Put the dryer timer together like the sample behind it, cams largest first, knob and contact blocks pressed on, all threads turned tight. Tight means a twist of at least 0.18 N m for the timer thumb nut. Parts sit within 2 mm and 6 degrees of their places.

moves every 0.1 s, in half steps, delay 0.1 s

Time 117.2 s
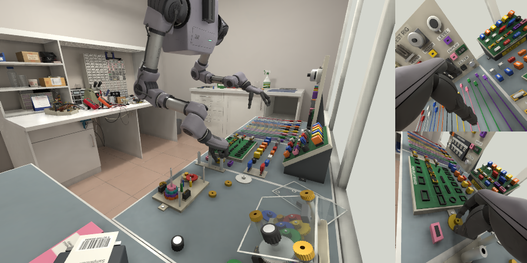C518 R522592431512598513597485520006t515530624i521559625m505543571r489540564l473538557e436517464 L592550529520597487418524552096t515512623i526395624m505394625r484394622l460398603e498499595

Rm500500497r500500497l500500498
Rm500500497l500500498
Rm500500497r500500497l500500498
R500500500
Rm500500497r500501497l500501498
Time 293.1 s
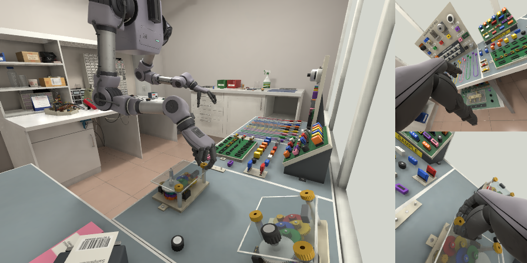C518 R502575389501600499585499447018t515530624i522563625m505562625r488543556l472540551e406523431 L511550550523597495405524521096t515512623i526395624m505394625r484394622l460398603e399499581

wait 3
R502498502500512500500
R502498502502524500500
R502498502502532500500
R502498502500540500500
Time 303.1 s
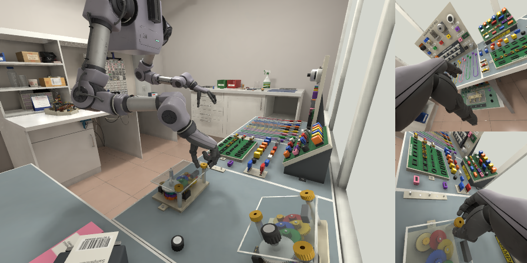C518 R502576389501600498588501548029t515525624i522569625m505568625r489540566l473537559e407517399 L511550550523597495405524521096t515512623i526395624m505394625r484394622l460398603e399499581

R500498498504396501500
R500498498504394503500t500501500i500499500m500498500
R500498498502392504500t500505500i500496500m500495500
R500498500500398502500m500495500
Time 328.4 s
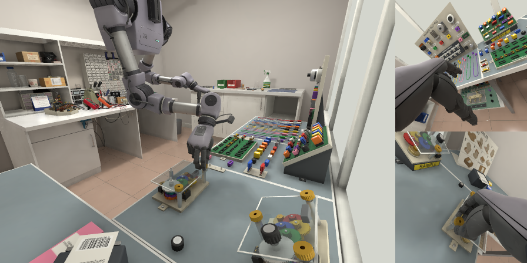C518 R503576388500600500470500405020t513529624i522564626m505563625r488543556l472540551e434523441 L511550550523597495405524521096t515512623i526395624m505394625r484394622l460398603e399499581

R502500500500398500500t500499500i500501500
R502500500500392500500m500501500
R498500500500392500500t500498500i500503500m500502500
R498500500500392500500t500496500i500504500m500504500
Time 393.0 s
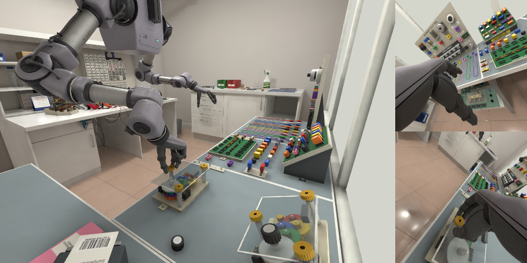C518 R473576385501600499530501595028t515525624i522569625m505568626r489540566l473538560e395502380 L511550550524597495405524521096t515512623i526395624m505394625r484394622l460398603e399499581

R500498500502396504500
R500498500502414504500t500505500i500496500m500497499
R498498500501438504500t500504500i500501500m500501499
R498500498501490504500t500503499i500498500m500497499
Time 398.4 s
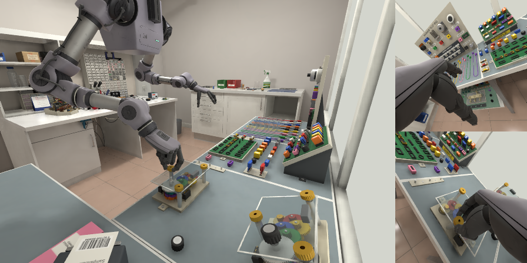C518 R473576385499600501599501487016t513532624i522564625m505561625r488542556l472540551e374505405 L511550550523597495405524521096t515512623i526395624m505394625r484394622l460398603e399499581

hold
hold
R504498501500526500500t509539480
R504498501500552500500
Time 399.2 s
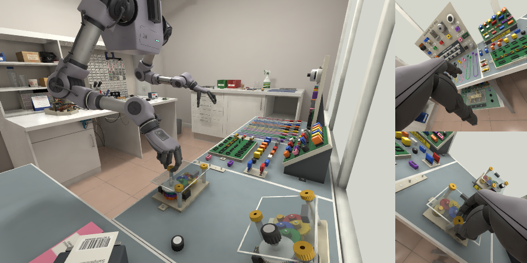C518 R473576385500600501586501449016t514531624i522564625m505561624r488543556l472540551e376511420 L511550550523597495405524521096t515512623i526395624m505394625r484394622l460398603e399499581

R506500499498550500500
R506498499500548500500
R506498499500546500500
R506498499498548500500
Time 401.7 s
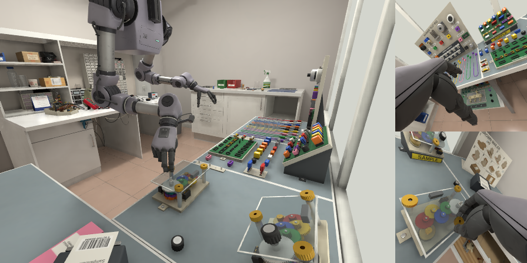C518 R474576386500600500493500400016t515531624i522563625m505562625r488543556l472540551e400521441 L511550550523597495405524521096t515512623i526395624m505394625r484394622l460398603e399499581

Rt500505499i500498500m500498500
Rt499500500i500501500m500501500
Rt499500500
Rt500500499i500501499m500501499
R500500500i500501500m500501500
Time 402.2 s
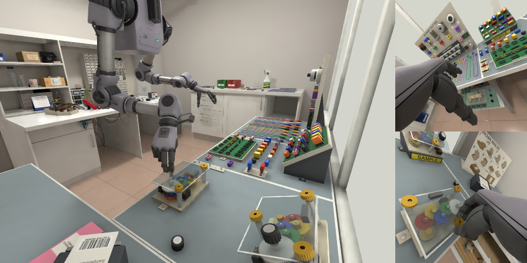C518 R474576385500600500492500400022t513528624i522564625m505564625r488543556l472540551e400521441 L511550550523597495405524521096t515512623i526395624m505394625r484394622l460398603e399499581

Rt500498499i500504500m500504500
Rt501495499i501507500m500506500r500499504l500498503
Rt502495500m500504500r500499505l500499504
Rt502498500i500502500r500500506l500499505
Rt501501501r500499506l500499505
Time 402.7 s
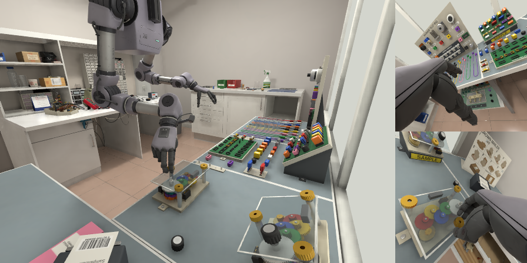C518 R474576385500600500492500400032t514523624i523571625m505569625r488541560l473539554e400521441 L511550550523597495405524521096t515512623i526395624m505394625r484394622l460398603e399499581

R502498500500502500500i500498501r500499505l500499504
Rl500499503
R502498500r500499502
Rl500500501
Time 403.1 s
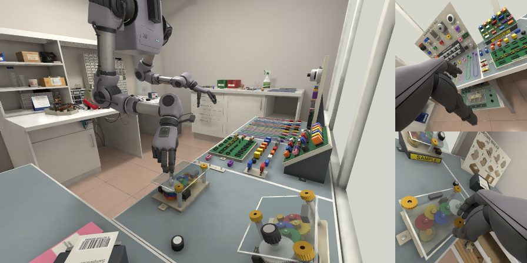C518 R474576385500600500491500400030t515525624i522569626m505569625r489541565l473538558e400521441 L511550550523597495405524521096t515512623i526395624m505394625r484394622l460398603e399499581

Rl500500501
hold
R500492498
R499474496
R502460486t500497500i500503500m500503500
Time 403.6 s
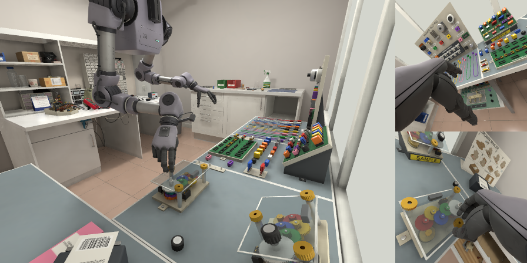C518 R474573385500600500491500400029t515525624i522569626m505569625r489540566l473538560e400521441 L511550550523597495405524521096t515512623i526395624m505394625r484394622l460398603e399499581

R508464469
R513472446
R516480423500498500500
R518488409
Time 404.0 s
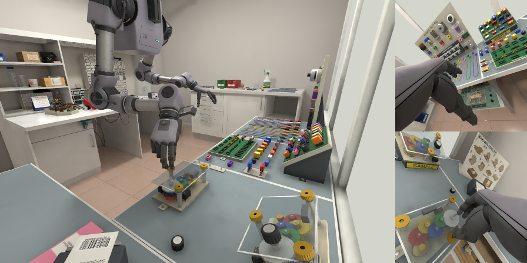C518 R477567374500600500492500400035t515522624i523572626m505572625r489540566l473538560e402522428 L511550550523597495405524521096t515512623i526395624m505394625r484394622l460398603e399499581

R519496401500498502500
R521506398498496500500
R523516400
R520526405500498500500
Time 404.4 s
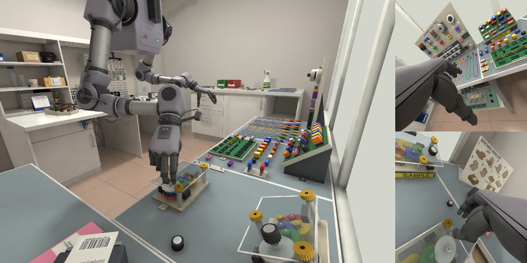C518 R481568352500600500493500400035t515522624i523572626m505572625r489540566l473538560e405519405 L511550550523597495405524521096t515512623i526395624m505394625r484394622l460398603e399499581

R518534409
R519540413500498500500
R516538425
R512536440498498500500
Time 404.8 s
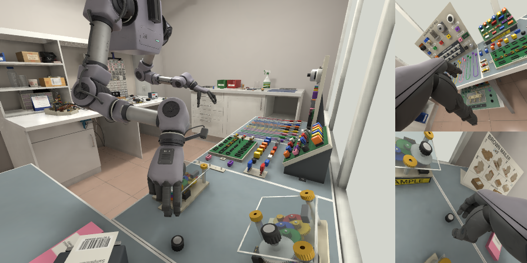C518 R485576333499600501495501400035t515522624i523572626m505572625r489540566l473538560e413516394 L511550550523597495405524521096t515512623i526395624m505394625r484394622l460398603e399499581

R507538463
R504532485
R502518498
hold
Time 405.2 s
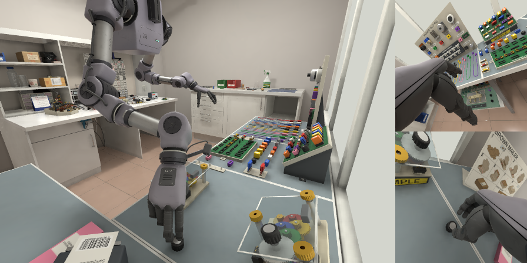C518 R486582328499600500495500400035t515522624i523572626m505572625r489540566l473538560e418515394 L511550550523597495405524521096t515512623i526395624m505394625r484394622l460398603e399499581

hold
hold
hold
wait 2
R498520500
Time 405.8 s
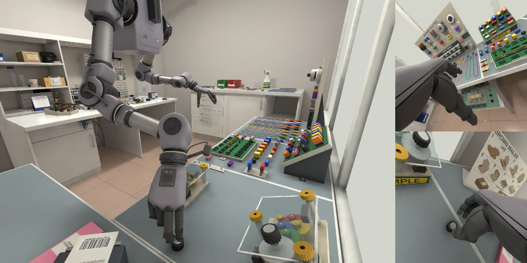C518 R486582328499600500495500400035t515522624i523572626m505572625r489540566l473538560e418516394 L511550550523597495405524521096t515512623i526395624m505394625r484394622l460398603e399499581

R498536500
R498540500500500498500
R500534498
R498530498
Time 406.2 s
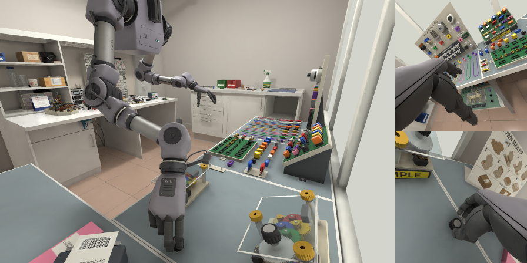C518 R485590328500600500495500400035t515522624i523572626m505572625r489540566l473538560e421517396 L511550550523597495405524521096t515512623i526395624m505394625r484394622l460398603e399499581

R500524500
R500514502
hold
hold
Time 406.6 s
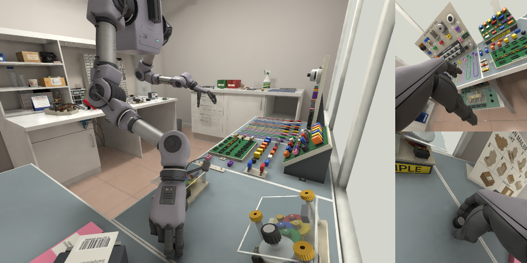C518 R485593328500600500495500400035t515522624i523572626m505572625r489540566l473538560e423517397 L511550550523597495405524521096t515512623i526395624m505394625r484394622l460398603e399499581

Rt500503500i500497500m500499500
Rt500506500i499494500m500495500
Ri499494500
Rt500505500i499494500m500495500
Rt500500499i500498499m500495500
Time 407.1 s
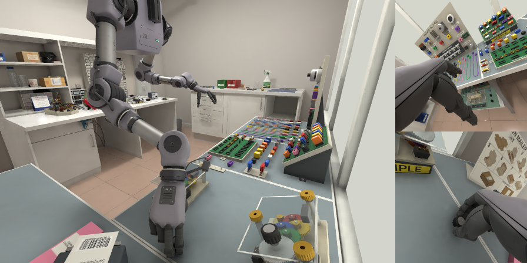C518 R485593328500600500495500400026t515526625i522567626m505568625r489540566l473538560e423517397 L511550550523597495405524521096t515512623i526395624m505394625r484394622l460398603e399499581

Rm500495500
Rt501511497i499493498m500497498r500500499l500500499
Rt502523494i499489497m500494497r500500497l500500497
Rt502520495i499491498m500495497
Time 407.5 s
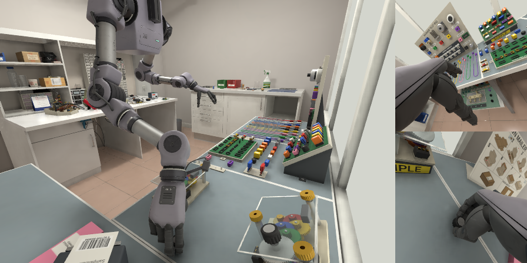C518 R485593328500600500495500400023t515527624i522565625m505566625r489540565l473538558e423517397 L511550550523597495405524521096t515512623i526395624m505394625r484394622l460398603e399499581

Rt502519495i499490497m500493497r500500497
Rt503519495i499488497m500492497r500500497l500500498
Rl500500498
Rr500500497l500500498
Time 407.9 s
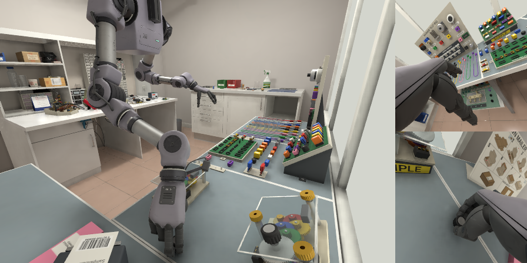C518 R485593328500600500495500400023t515528624i522565625m505566625r489540562l473538556e423517397 L511550550523597495405524521096t515512623i526395624m505394625r484394622l460398603e399499581

R500498500t502519494r500501497l500500498
R500484500
R498470502r500501497l500501498
R497458510
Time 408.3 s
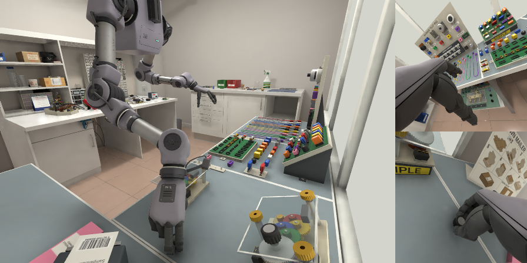C518 R485590328500600500495500400022t514528624i522565626m505566625r488541558l473538553e421517396 L511550550523597495405524521096t515512623i526395624m505394625r484394622l460398603e399499581

R493452525
R491450541t503520494i499488496m500491497r500501499l500501498
R487450556t503523492i499486495m500490496
R485446571t504526491i499485495m500488496r500502499
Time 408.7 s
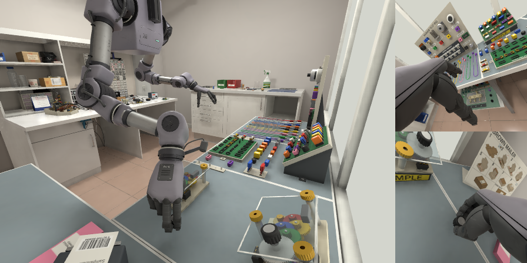C518 R484580335500600500495500400022t514528624i522565626m505566625r488542556l472539552e414517396 L511550550523597495405524521096t515512623i526395624m505394625r484394622l460398603e399499581

R484448579500498498500t504527490i499484495m500488495l500501500
R483460585l500501500
R481472589500500500500
R483486587500500500500
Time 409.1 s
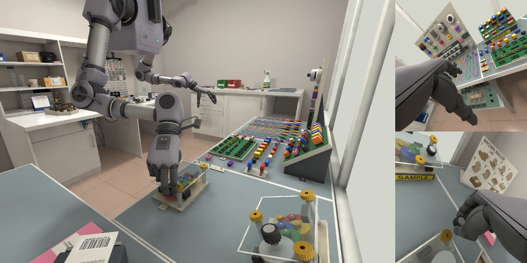C518 R480569354501600499496499400022t514529624i522565626m505566625r488543555l472540551e402519408 L511550550523597495405524521096t515512623i526395624m505394625r484394622l460398603e399499581

R484498579
R486502562500500500500
R490504546t504523492i499486495m500490496
R495510527t503518494i499488496m500492497
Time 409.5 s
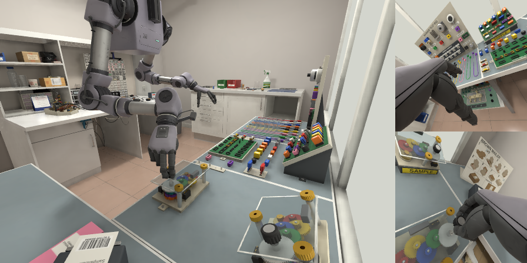C518 R477569368501600498496498400022t515529624i522565626m505566625r488543555l472540551e400521422 L511550550523597495405524521096t515512623i526395624m505394625r484394622l460398603e399499581

R498516514
Rt503519494
hold
R500502500
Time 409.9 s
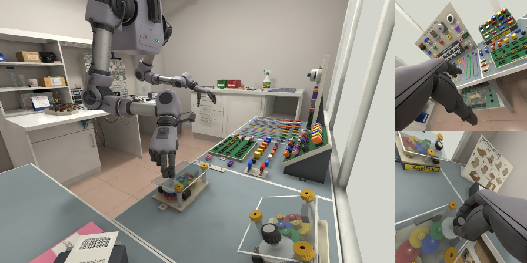C518 R476571370501600498496498400022t515528624i522564625m505566625r488543555l472540551e400521424 L511550550523597495405524521096t515512623i526395624m505394625r484394622l460398603e399499581

hold
R500500500
R500500500500500498500t502521494
Ri499487496
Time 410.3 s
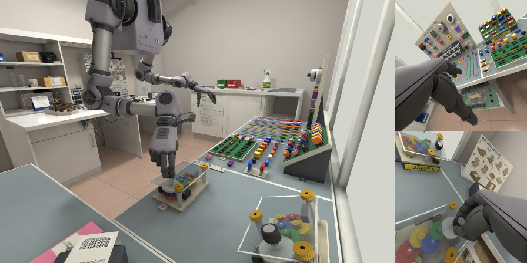C518 R476571370502600499496499400022t515528624i522564625m505566625r488543555l472540551e400521424 L511550550523597495405524521096t515512623i526395624m505394625r484394622l460398603e399499581

R500500500t502522493m500491497
Rt503522493
hold
hold
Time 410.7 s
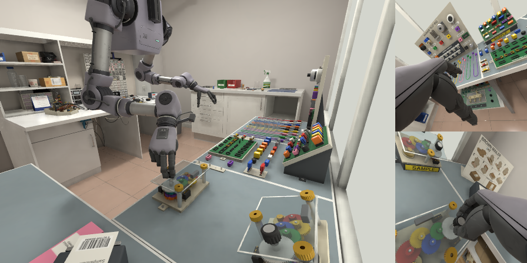C518 R476572370502600498496499400022t514528624i522564625m505566625r488543555l472540551e399521424 L511550550523597495405524521096t515512623i526395624m505394625r484394622l460398603e399499581

R500502500
R500504498500500498500
R500506498
R498506500
R500508500
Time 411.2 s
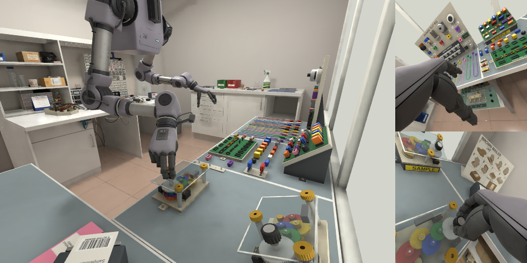C518 R476572370503600498496498400022t515528624i522564625m505566625r488543555l472540551e399521424 L511550550523597495405524521096t515512623i526395624m505394625r484394622l460398603e399499581

R500510500
R500510500
R500510500
R500510500
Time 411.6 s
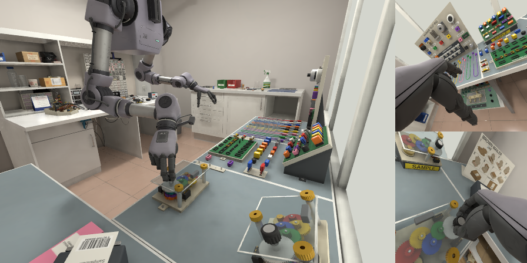C518 R476575370503600498496498400022t515528624i522564625m505566625r488543555l472540551e399521424 L511550550523597495405524521096t515512623i526395624m505394625r484394622l460398603e399499581

R500510500
hold
Rt504525492i499486495m500490496
R500500500t504527490i499484494m500489495
hold
Rm500489496
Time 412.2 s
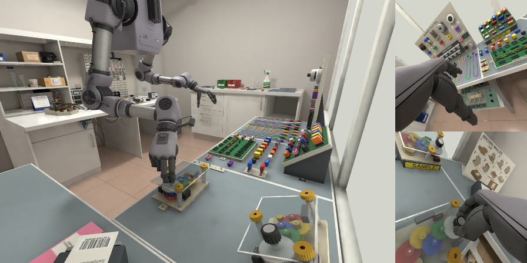C518 R476575370503600498496498400022t515528624i522564625m505565625r488543555l472540551e399521425 L511550550523597495405524521096t515512623i526395624m505394625r484394622l460398603e399499581

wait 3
R498500502500500498500
Rt503521494i499488496m500492497
Rt501507498i500496499m500497499
Rt500499500i500499500m500501500
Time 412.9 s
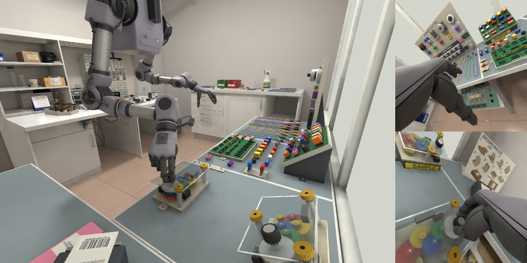C518 R476575370504600498496498400022t515528624i522564625m505566625r488543555l472540551e399521425 L511550550523597495405524521096t515512623i526395624m505394625r484394622l460398603e399499581

Ri500501500
Rt500499500
Rm500501500
Rt500497500i500502500m500503500
Rt500493500i501507500m500507500r500499503l500499502
Rt500493500i501510500m500508500r500497506l500499504
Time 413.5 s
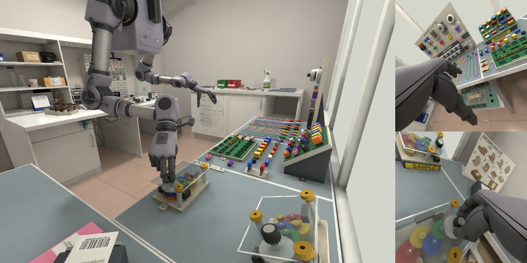C518 R476575370504600498496498400031t514523624i522568625m505570625r488543556l472540551e399521425 L511550550523597495405524521096t515512623i526395624m505394625r484394622l460398603e399499581

Rt500496500i501506500m500505500r500497507l500499504
Rm500501500r500498506l500499505
Rr500500505l500499504
Rr500500503l500499504
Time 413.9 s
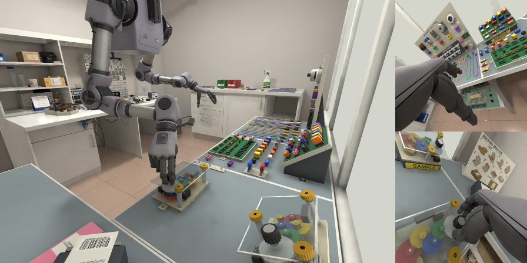C518 R476575370504600498496498400041t514519624i523575626m505575625r489540563l473539556e399521425 L511550550523597495405524521096t515512623i526395624m505394625r484394622l460398603e399499581

Rr500500502l500499502
hold
hold
R500482500
R502466500t501502500i500498500m500499500
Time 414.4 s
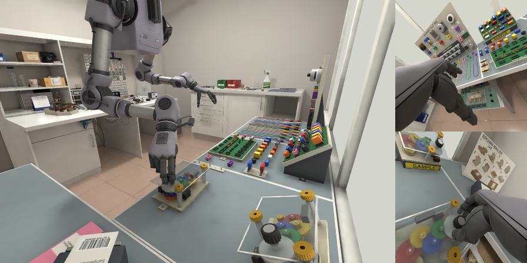C518 R476575370504600498496498400040t514519624i523575626m505574625r489540566l473538559e399521425 L511550550523597495405524521096t515512623i526395624m505394625r484394622l460398603e399499581

R503470496502500504500t501505500i499495500m500495500
R503482494505500507500i499495500
R503492496503500506500t500504500i499494500m500495500
Rt500504500i499494500m500495500
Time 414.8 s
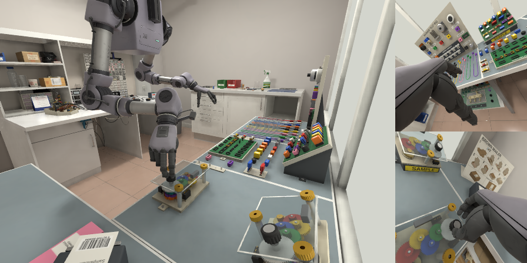C518 R477569369501600500496500400031t515524624i522569626m505570625r489540566l473538559e400521422 L511550550523597495405524521096t515512623i526395624m505394625r484394622l460398603e399499581

Ri499494500
Rt500504500i499494500m500495500
Rt500504500i499494500m500495500
R500508500t500504500i499494500
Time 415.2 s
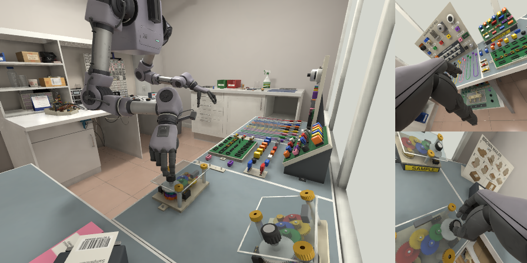C518 R477570369501600500496500400020t515528624i522562626m505564625r489540566l473538559e400521422 L511550550523597495405524521096t515512623i526395624m505394625r484394622l460398603e399499581

R500520500t500504500i499494500m500495500
R500524500t500504500i499494500m500495500
R500524500t500504500i499493499m500500501
R498532502500500502500t500505500i500499500m500501500
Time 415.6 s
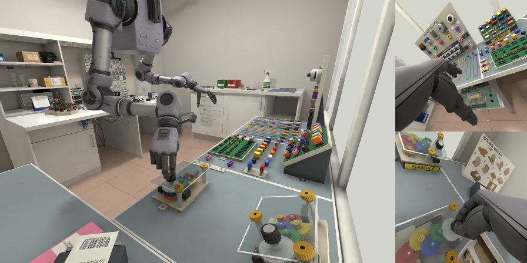C518 R477572369501600500496500400013t514529625i521555626m505560626r489540566l473538559e401521423 L511550550523597495405524521096t515512623i526395624m505394625r484394622l460398603e399499581

R495538505t501502500i500499500m500499500
R493540505t503510498i500495498m500494498r500500499
R490538503t504509498m500494498r500500498l500500498
Rr500500497
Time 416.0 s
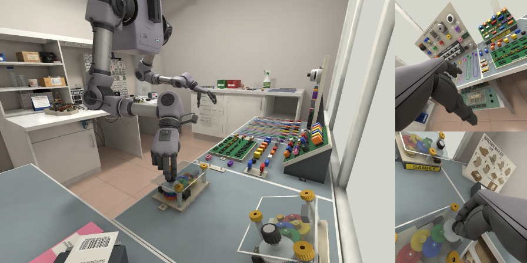C518 R478572369501600500496501400012t512529624i521553625m505560625r489540565l473538559e401521423 L511550550524597495405524521096t515512623i526395624m505394625r484394622l460398603e399499581

hold
Rl500500499
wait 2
R485512506t504508499i500500499m500498499r500501500
R474488505t504498501i501512502m500508501r500500501l500500501
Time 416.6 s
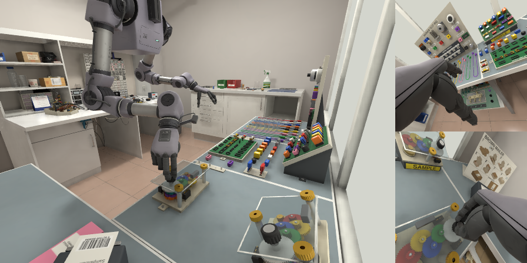C518 R478572369501600501496501400012t513530624i521554625m505561625r489540563l473538557e401521422 L511550550524597495405524521096t515512623i526395624m505394625r484394622l460398603e399499581

R454464500t502484501i502524501m500519500r500500503l500500502
R437442494t500477501i503527500m500523500l500500503
R428432489i502521499
R422430490500500498500r500500501
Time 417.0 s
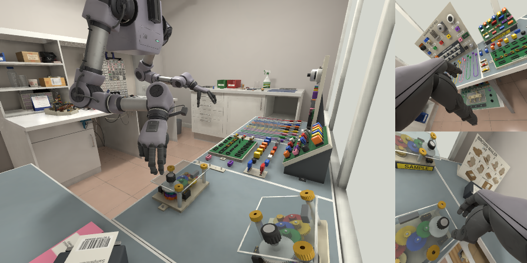C518 R467563368500600500496500400049t515515625i523578626m505580626r489540565l473538559e392519419 L511550550523597495405524521096t515512623i526395624m505394625r484394622l460398603e399499581

R420434492
R424438492
R441450494
R457464496
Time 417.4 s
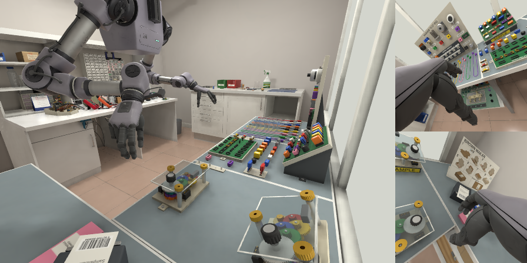C518 R450548366501600500496500400061t515509625i524584625m505584625r489540566l473538560e368497397 L511550550523597495405524521096t515512623i526395624m505394625r484394622l460398603e399499581

R478482499
hold
hold
hold
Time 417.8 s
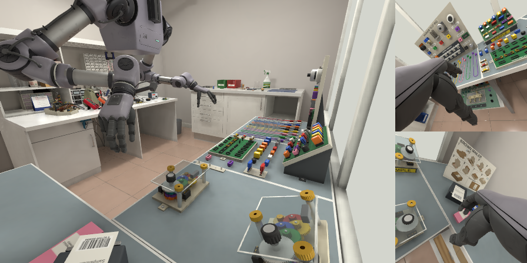C518 R447546366501600500496500400061t515509625i524584625m505584625r489540566l473538560e365490390 L511550550523597495405524521096t515512623i526395624m505394625r484394622l460398603e399499581

hold
hold
hold
hold
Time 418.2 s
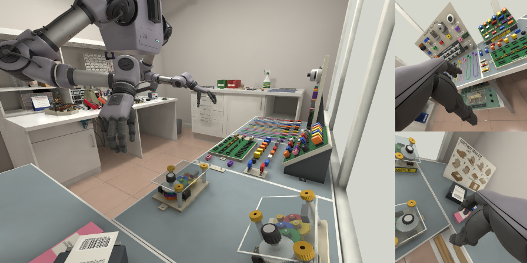C518 R447546366501600500496500400061t515509625i524584625m505584625r489540566l473538560e365490390 L511550550523597495405524521096t515512623i526395624m505394625r484394622l460398603e399499581

hold
hold
hold
hold
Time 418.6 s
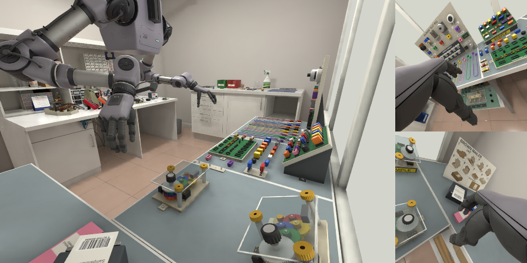C518 R447546366501600500496500400061t515509625i524584625m505584625r489540566l473538560e365490390 L511550550523597495405524521096t515512623i526395624m505394625r484394622l460398603e399499581

hold
